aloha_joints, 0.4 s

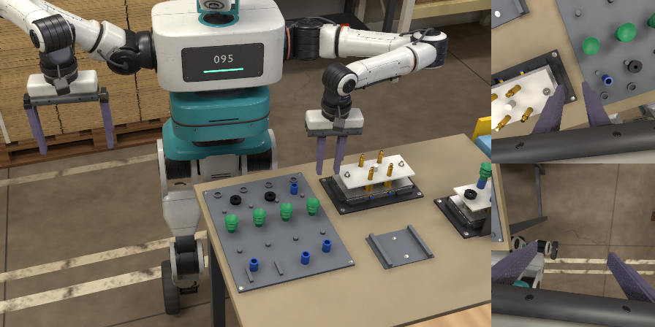R joints -11 127 29 105 -51 93 -150, 370 -348 256, 0 0 -100, 0 -100 0, 128. L joints 103 62 -93 130 -80 92 63, 341 236 89, 0 0 -100, -8 -100 0, 33. Torso joints 341. Base. Camera 1365 -159 991, -76 14 -64, 17 99 1
[1.797, 1.078, -1.631, 2.265, -1.402, 1.613, 1.103, 0.26, -0.186, 2.214, 0.512, 1.841, -0.891, 1.630, -2.621, 1.00, 0.341, 0.000, 0.000, 0.000]

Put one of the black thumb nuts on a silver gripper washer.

[1.782, 0.872, -1.676, 2.252, -1.430, 1.532, 1.581, 0.29, -0.187, 2.213, 0.512, 1.841, -0.892, 1.629, -2.622, 1.00, 0.341, 0.000, 0.000, 0.000]
